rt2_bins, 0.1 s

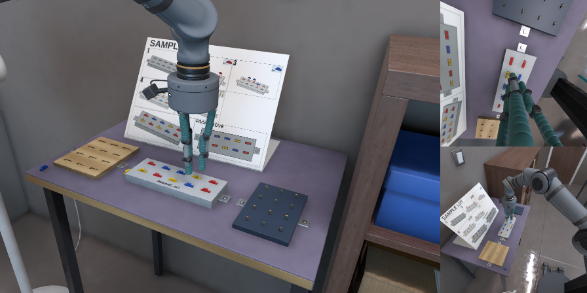R 636 -267 65, 0 0 -100, -52 -85 0, 22. Base. Camera 88 -580 441, 81 37 -46, 43 -90 4

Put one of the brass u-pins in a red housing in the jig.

0 124 128 128 128 128 158 210 128 128 128
